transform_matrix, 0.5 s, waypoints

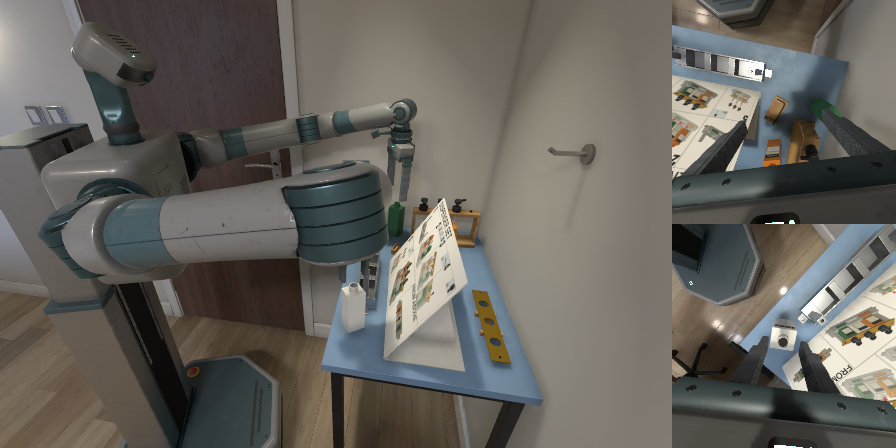R 534 -106 938, 0 1 -100, 96 29 0, 52. L 752 240 1010, 0 0 -100, 0 100 0, 128. Base. Camera 405 -729 1431, 12 87 -48, 99 -14 -1
right matrix: -0.285 0.958 -0.003 0.534 0.958 0.285 0.009 -0.106 0.009 0.000 -1.000 0.938; gripper: 0.052
left matrix: -1.000 -0.001 -0.002 0.752 -0.001 1.000 0.000 0.240 0.002 0.000 -1.000 1.010; gripper: 0.128
base: 0.000 0.000 0.000

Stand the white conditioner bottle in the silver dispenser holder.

right matrix: -0.269 0.963 -0.002 0.535 0.963 0.269 -0.003 -0.110 -0.002 -0.002 -1.000 0.899
left matrix: -1.000 -0.001 -0.001 0.753 -0.001 1.000 0.000 0.240 0.001 0.000 -1.000 1.009
